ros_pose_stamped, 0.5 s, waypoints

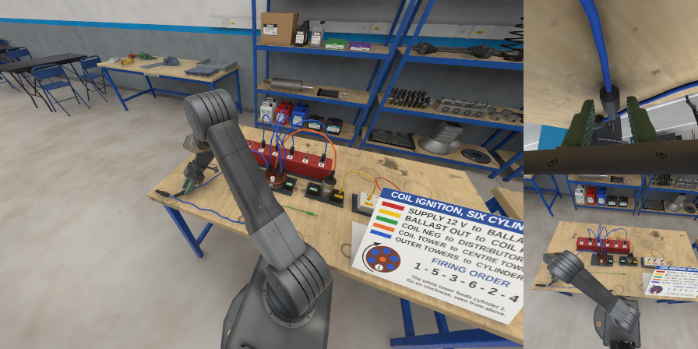R 285 570 25, -51 38 -77, -60 -80 0, 35. Base. Head 22 44. Camera -93 33 658, 67 26 -70, 37 -93 0
pose: {position: {x: 0.2846, y: 0.5701, z: 0.0251}, orientation: {x: -0.892, y: 0.296, z: 0.324, w: 0.108}}
gripper: {position: 0.0355}
base: {forward: 0.0000, left: 0.0000, turn_left: 0.000}
head: {pan: 0.377, tilt: 0.772}

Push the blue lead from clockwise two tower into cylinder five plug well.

pose: {position: {x: 0.2815, y: 0.5715, z: 0.0209}, orientation: {x: -0.892, y: 0.296, z: 0.324, w: 0.108}}
gripper: {position: 0.0005}
base: {forward: 0.0001, left: 0.0001, turn_left: 0.000}
